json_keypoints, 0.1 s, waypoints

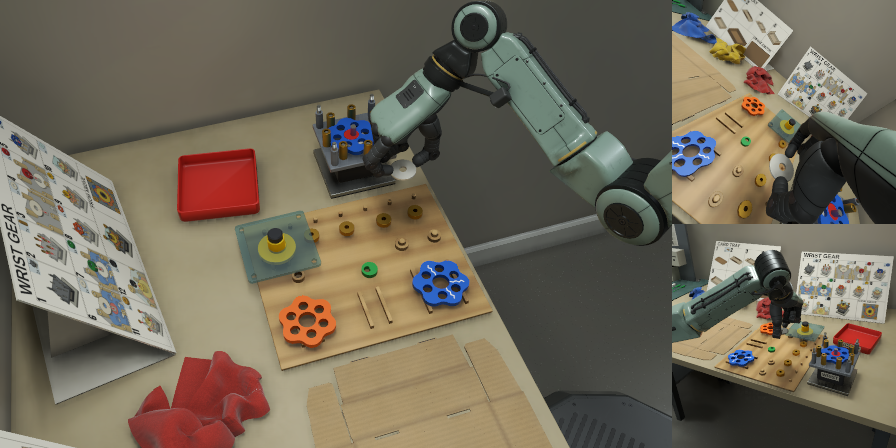R 595 -4 970, -1 1 -100, 59 80 0, 21, tips 22 28 129, 23 83 131, 8 54 76, -14 51 68. Base. Camera 263 716 1786, 34 -53 -77, -85 -52 -2
{"arm": {"points": [596.2, -4.6, 1090.1, 582.6, -20.4, 970.1, 607.0, 12.6, 970.0], "thumb": [22.2, 28.4, 129.2], "index": [22.6, 83.1, 130.7], "middle": [7.9, 54.1, 76.0], "ring": [-13.9, 51.0, 68.1]}, "base": [0.0, 0.0, 0.000]}

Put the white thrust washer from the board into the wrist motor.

{"arm": {"points": [621.1, -19.6, 1089.8, 612.8, -29.4, 969.8, 629.0, -9.6, 969.8], "thumb": [22.3, 33.6, 127.8], "index": [22.9, 77.4, 128.8], "middle": [7.9, 54.2, 75.9], "ring": [-13.9, 51.1, 68.0]}, "base": [0.1, 0.0, 0.000]}
